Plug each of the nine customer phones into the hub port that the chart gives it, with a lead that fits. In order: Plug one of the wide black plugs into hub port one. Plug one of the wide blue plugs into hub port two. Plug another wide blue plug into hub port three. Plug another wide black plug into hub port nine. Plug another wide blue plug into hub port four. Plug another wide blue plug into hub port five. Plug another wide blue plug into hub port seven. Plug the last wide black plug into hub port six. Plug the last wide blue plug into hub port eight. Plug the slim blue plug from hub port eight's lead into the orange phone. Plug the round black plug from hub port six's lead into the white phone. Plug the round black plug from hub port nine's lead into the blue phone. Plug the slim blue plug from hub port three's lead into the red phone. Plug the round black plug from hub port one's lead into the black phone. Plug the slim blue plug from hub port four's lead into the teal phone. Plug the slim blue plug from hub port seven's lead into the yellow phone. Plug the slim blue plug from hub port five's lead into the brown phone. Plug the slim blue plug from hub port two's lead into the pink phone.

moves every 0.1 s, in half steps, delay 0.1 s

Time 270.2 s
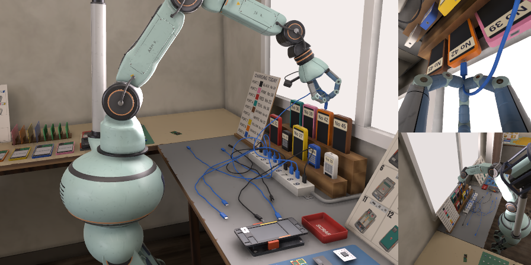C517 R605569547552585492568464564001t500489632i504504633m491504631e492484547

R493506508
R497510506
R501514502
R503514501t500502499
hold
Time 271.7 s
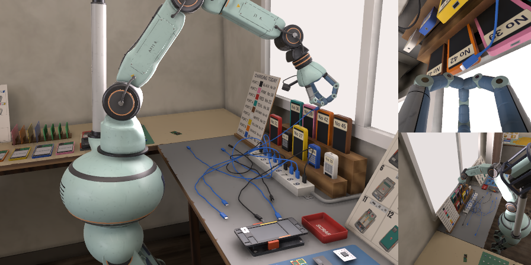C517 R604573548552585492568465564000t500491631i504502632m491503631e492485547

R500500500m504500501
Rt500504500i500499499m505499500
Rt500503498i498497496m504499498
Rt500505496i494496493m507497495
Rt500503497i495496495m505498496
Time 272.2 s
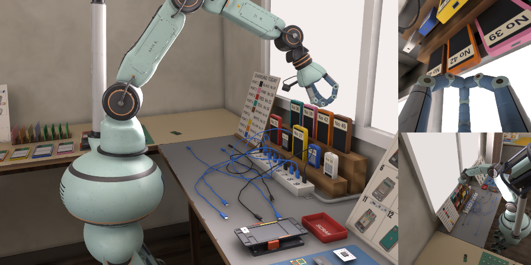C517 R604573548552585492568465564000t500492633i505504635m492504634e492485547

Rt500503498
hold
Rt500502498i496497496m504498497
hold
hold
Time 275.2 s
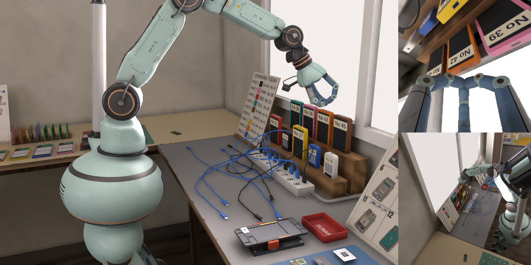C517 R604573548552585492568465564000t500492633i505504634m492503633e492485547

hold
hold
hold
hold
hold
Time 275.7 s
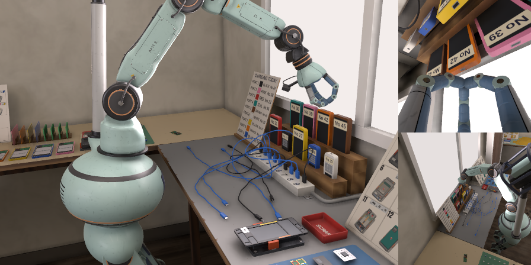C517 R604573548552585492568465564000t500492633i505504633m492503633e492485547

hold
hold
hold
Rt500501499
hold
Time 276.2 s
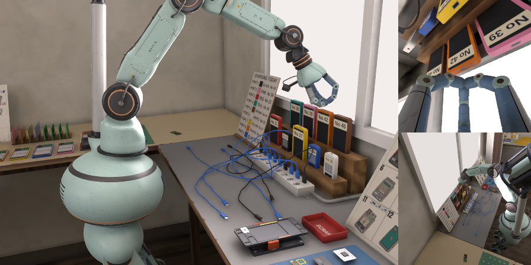C517 R604573548552585492568465564000t500492633i505504633m492503633e492485547

hold
Rm503499498
R497496499t500501499i498498497
R490482499t500498499i502501498m499501499
R477470499503504501500t500493500i508504499m494503500
R454464500505512502500t500491500i510506500m492505500
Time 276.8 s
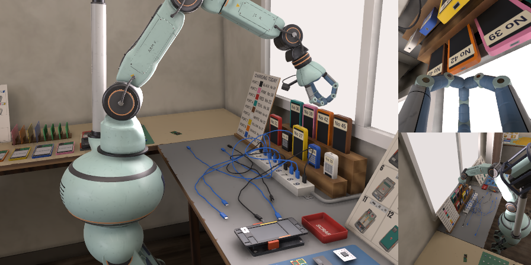C517 R603571548552585492568465564000t500491632i506504633m492503632e491484547

R432466505506520503500t500493501i508504501
R416478509510526506500
R409490513514532509500t500493500i507504500m494504500
R415496516514534509500
R428500518514534506500
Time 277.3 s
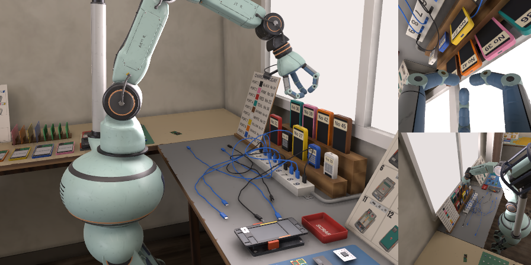C517 R584564550547588489581462546022t500481633i516509633m483509632e475475547

R446506522515534503500t500499500i501501500
R460510526514532501500
R467512527516532500500
R470510528516534500500
R470510528516534500500
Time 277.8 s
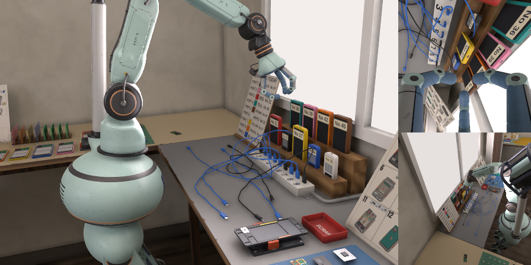C517 R569566556542590488591460513030t500476632i520512632m480511632e466472548

R470510528515532499500
R467512527515532499500
R467510527516532500500
R469510526516532500500
R470512528515532499500
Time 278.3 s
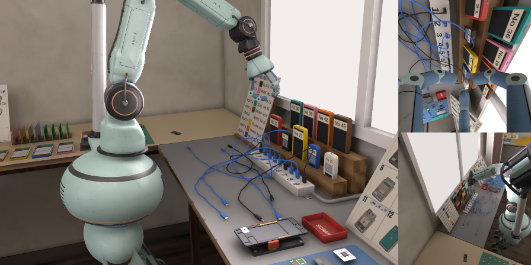C517 R560569564539592489589460477030t500476632i520512632m480511632e462471549

R472514529517534498500
R477516528516534496500
R489526531513532495500
R499534532514532492500
R505540534513532491500
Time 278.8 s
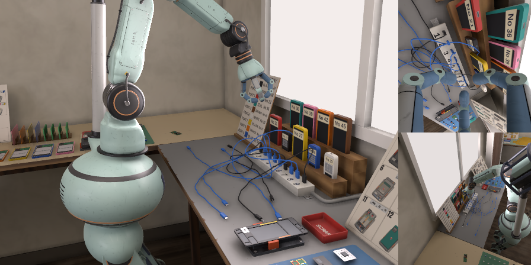C517 R554574572538592490575463445030t500476632i520512632m480511632e461470550

R507540535512532489500
R510542535512534489500
R510542535512532489500
R512544530510528490500
R516546521508522493500
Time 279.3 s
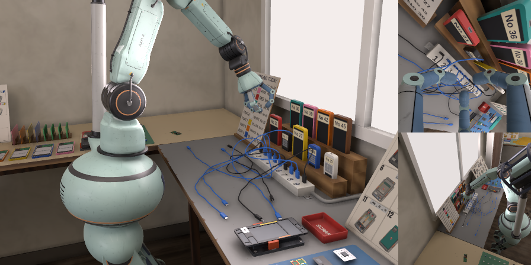C517 R556585581543590488551465421030t500477632i520512632m480511632e470474556

R520550507504512495500
R524550498503506496500
R518538495502502499500
R512524496
hold
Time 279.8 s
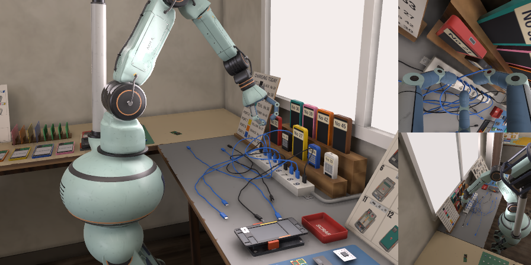C517 R561598583544589487540467414030t500476632i520512632m480511632e480480562

R502502499
R500500500
hold
R500502500
R504508498
R507516496
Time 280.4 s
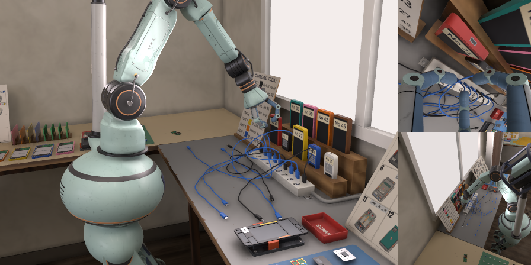C517 R562599583545589487540467415030t500476632i520512632m480511632e481481562

R512522496
R513526495
R515526494
R513524495
R510522497
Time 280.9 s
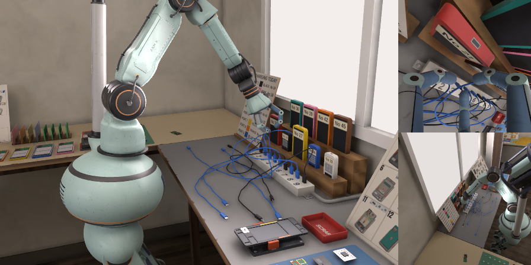C517 R565605582544589487540467414030t500476632i520512632m480511632e486484564

R507516496m500501501
hold
R502502499m501501501
hold
hold
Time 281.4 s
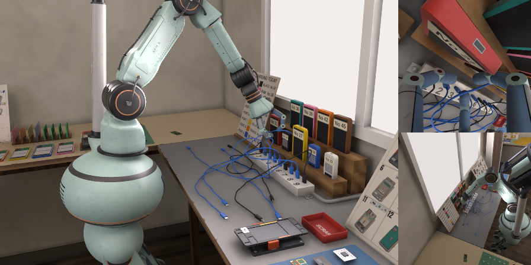C517 R566609581544589487540467415030t500476632i520512632m480512633e489486564

hold
hold
Rt500505500i496497500m504497500
hold
Rt500504500i496497500m504497500
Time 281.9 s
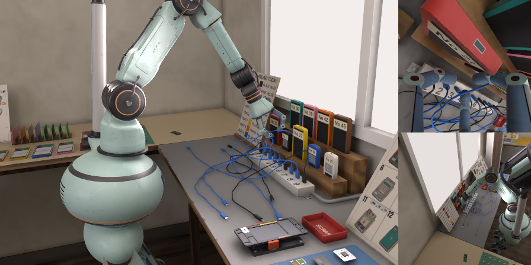C517 R566609581545589487540467415028t500478632i519511633m482511633e489486564

Rt500504500i496497500m505497500
Ri496498500m505497500
Rt500504500i496498500m505497500
Rt500504500i496498500m505497500
Rt500504500i496498500m505497500
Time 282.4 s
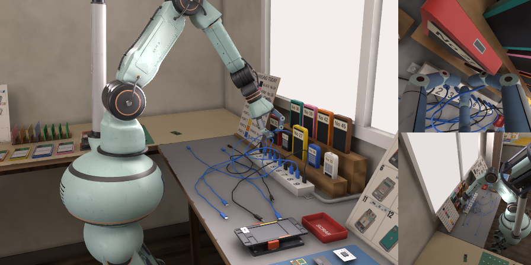C517 R566609581545589487540467415013t500484633i513507633m489506633e489486564

Rt500504500i496497500m505497500
Rt500505500i496497500m505497500
Rt500505500i495497500m505497499
Rt500505500i495498500m505497499
Rt500505500i494497499m505497499
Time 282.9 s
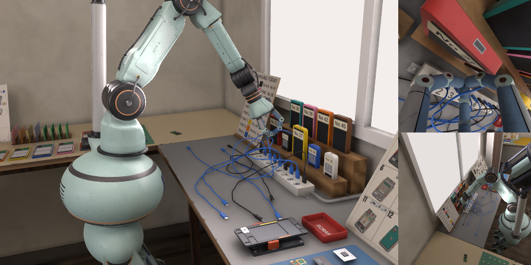C517 R566609581545589487540467415000t500491633i508504634m495503634e489486564

Rt500506499i493497498
Rt500507498
R498498501t500504497i496498496m505497496
R498494501t500506495i492496494m509495493
R496490500t500508494i489494492m512493491
R492484502t500509494i488493491m512492490
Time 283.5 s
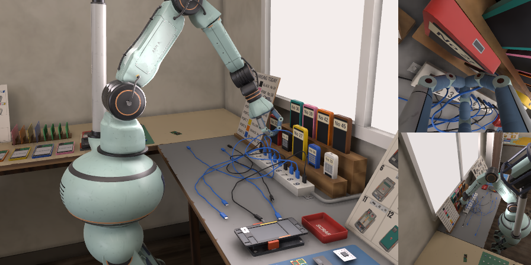C517 R566608582545589487540467415000t500493634i507504635m495504636e488486564

R490478503m512492490
R488474504
R487468505
R486464503
R488464502
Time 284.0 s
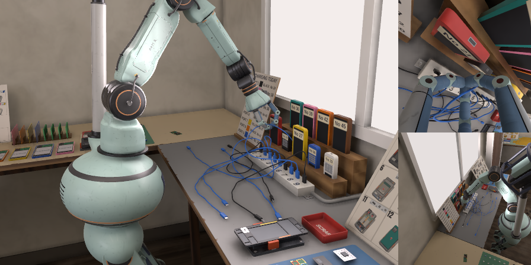C517 R563600582545588487540467415000t500494634i506504635m495503636e483482563

R490470503
R493478504
R495484503
hold
hold
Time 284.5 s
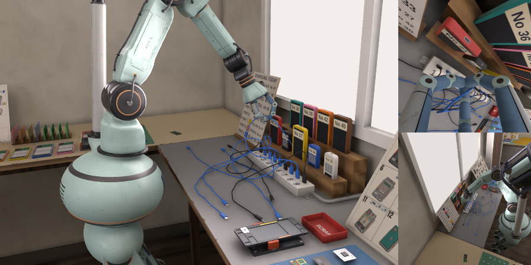C517 R561594583545588487540467415000t500494634i506504635m495503636e478478561

hold
hold
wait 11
R500490496504498503500
R501480490507496505500
R505464484511492508500
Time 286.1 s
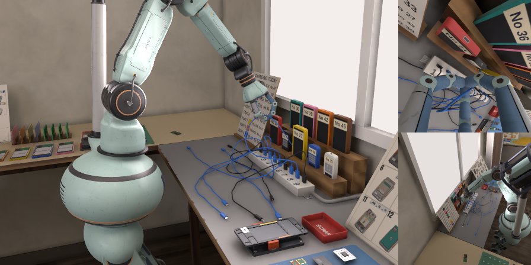C517 R561592583544589489541469414000t500494634i506504635m495503636e477478560

R506452478516488512500
R510444476517486514500
R510442476517486514500
R511440478512484514500
R512442480506484511500
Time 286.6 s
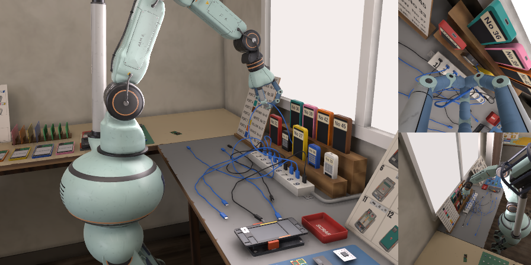C517 R563578577534594506553486417000t500494634i506504635m495503636e471474552

R513444482499486510500
R513446482494486510500
R513446482494486510500
R512446480493486508500
R510446481493486508500
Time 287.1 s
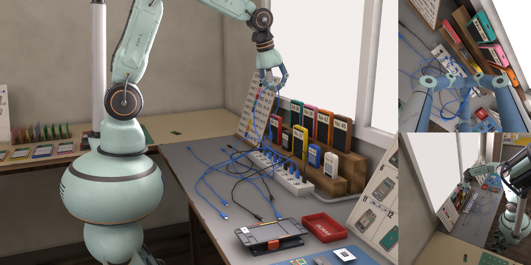C517 R566563572524597508566490425000t500494634i506504635m495503636e470473549

R506448486493484508500
R501450488493482508500
R493452490493482508500
R486456491495484507500
R484462495494484506500
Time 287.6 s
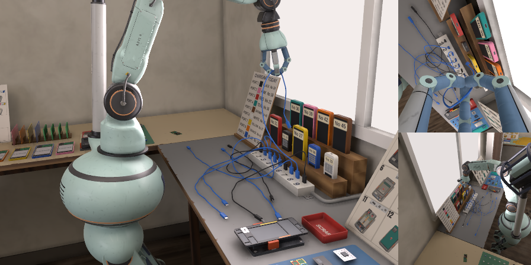C517 R566549568516599505578490438000t500494634i506503635m495503636e471473548

R487472498496488505500
R493482499497492504500
R497490499
hold
hold
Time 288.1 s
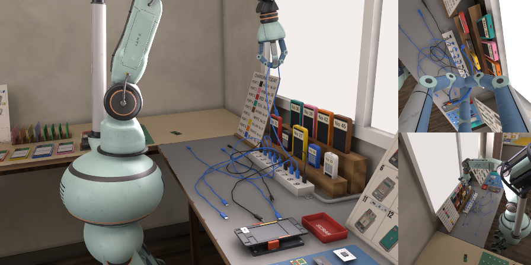C517 R563543567513599504583491445000t500494634i506503635m495503636e470473548

hold
hold
hold
hold
hold
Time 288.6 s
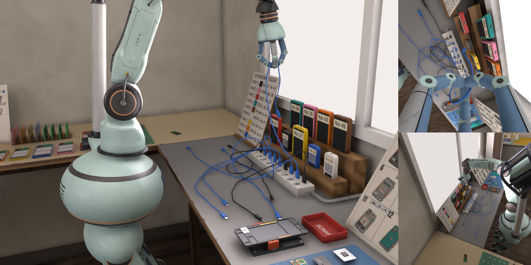C517 R563543567513599504583491445000t500494634i506503635m495503636e470473548

hold
hold
hold
hold
hold
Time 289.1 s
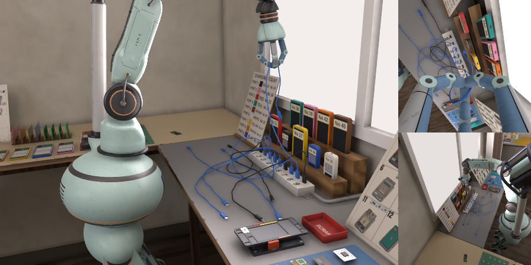C517 R563543567513599504583491445000t500494634i506503635m495503636e470473548

hold
hold
hold
R494502501500494500500
R488502502499486503500
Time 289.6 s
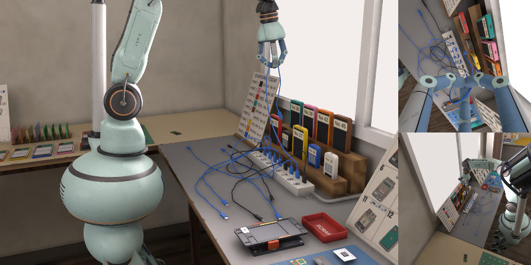C517 R563543567513599504583491445000t500494634i506503635m495503636e470473548

R477504503497478504500
R466506505496470505500
R460506506497466506500
R459506504497464506500
R459506504495464507500
